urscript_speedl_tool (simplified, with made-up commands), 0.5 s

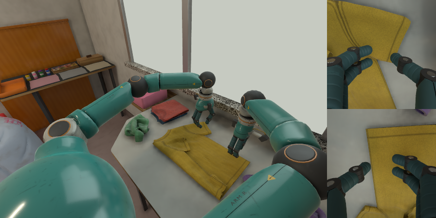R 265 544 468, -5 100 -2, -75 -5 -66, 34, tips 0 -26 145, 12 25 147, -12 25 147. L 160 539 649, -1 100 -1, 93 1 37, 28, tips 0 23 145, 12 -22 146, -12 -22 147. Base. Camera 598, -4 56 83, 100 8 0

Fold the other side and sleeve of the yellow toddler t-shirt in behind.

right: speedl(in_tool([-0.007, -0.023, 0.025, 0.06, 0.00, 0.01]), a=5)
right: rq_move(186)
right: set_thumb([0.000, 0.000, 0.000])
right: set_index([0.000, 0.000, 0.000])
right: set_middle([0.000, 0.000, 0.000])
left: speedl(in_tool([0.016, 0.036, 0.036, 0.01, 0.00, 0.37]), a=5)
left: rq_move(198)
left: set_thumb([0.000, 0.000, 0.000])
left: set_index([0.000, 0.000, 0.000])
left: set_middle([0.000, 0.000, 0.000])
set_base([0.000, 0.000, 0.000])
